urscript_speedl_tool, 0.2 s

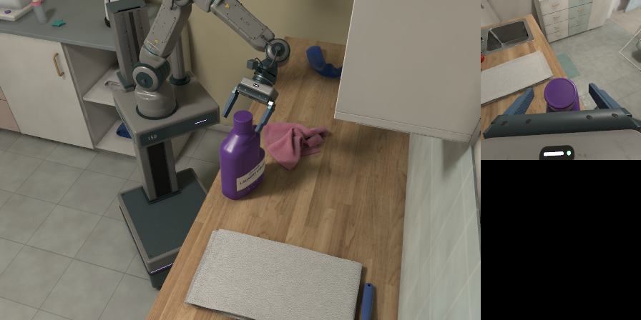R -1 821 1026, -47 63 -62, -80 0 61, 110. Camera 1092, -1 69 72, 100 1 0

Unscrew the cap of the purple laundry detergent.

speedl(in_tool([-0.001, 0.001, 0.024, 0.00, 0.00, 0.00]), a=5)
rq_move(0)
